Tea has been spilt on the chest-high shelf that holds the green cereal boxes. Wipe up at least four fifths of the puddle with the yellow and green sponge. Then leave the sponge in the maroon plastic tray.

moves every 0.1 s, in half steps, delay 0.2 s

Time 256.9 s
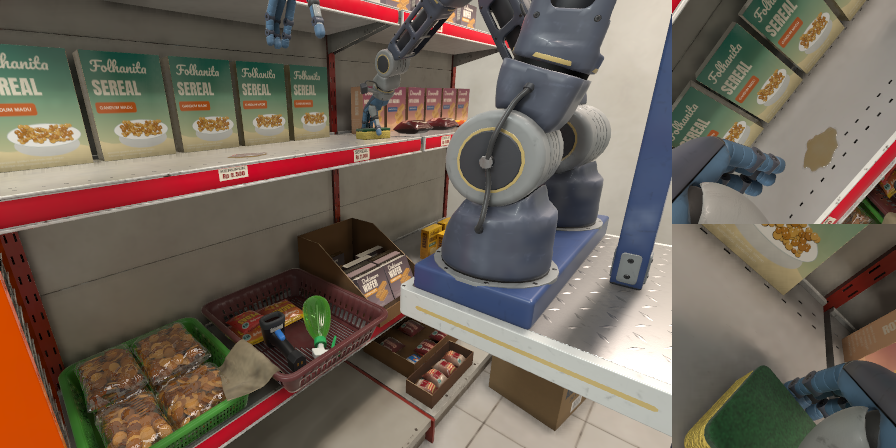C518 R528522529500600500464500593081t513490603i518589604m503590605r489590602e577441441 L486475407500600500569500428081t513510603i518411604m503411605r489410602e571433343

hold
hold
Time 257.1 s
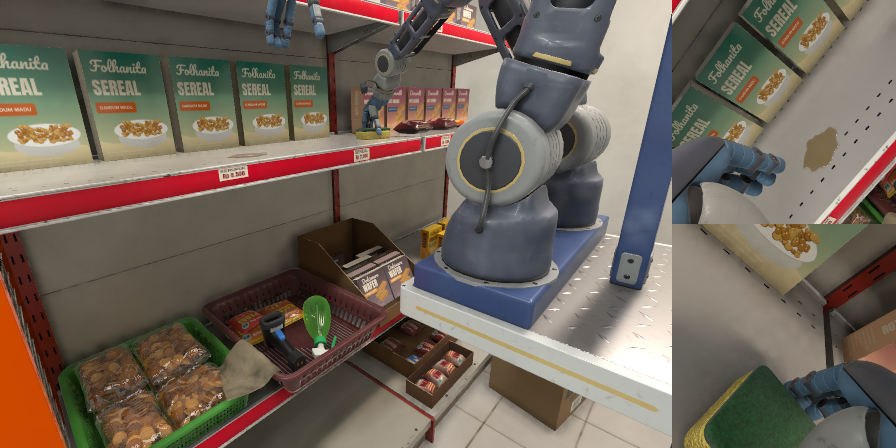C518 R528522529500600500464500593081t513490603i518589604m503590605r489590602e577441441 L486475407500600500569500428081t513510603i518411604m503411605r489410602e571433343

Rt500501500i500499500m500499500r500499500
Rt500512501i500488501m500488500r500488500
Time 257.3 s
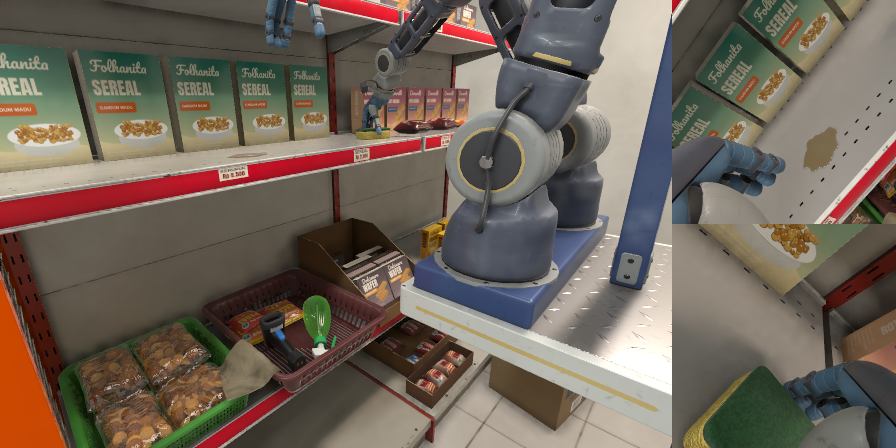C518 R528521529500600500464500593081t513490603i518589604m503590605r489590602e577441441 L486475407500600500569500428081t513510603i518411604m503411605r489410602e571433343

Rt500511501i500486501
Rt500512501i500488501m500488500r500489500
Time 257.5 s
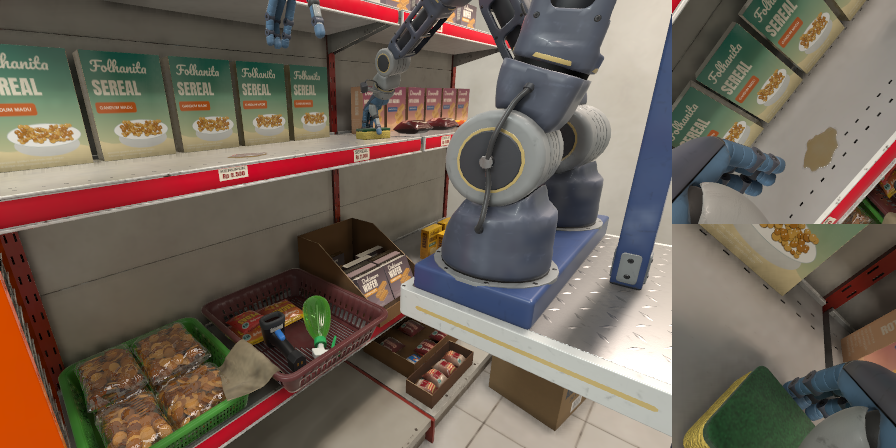C518 R528521529500600500464500593081t513491604i518588605m503589605r489589602e577441441 L486475407500600500569500428081t513510603i518411604m503411605r489410602e571433343

Rt500505500i500496500m500495500
Rt500501500i500500499m500500499r500494500
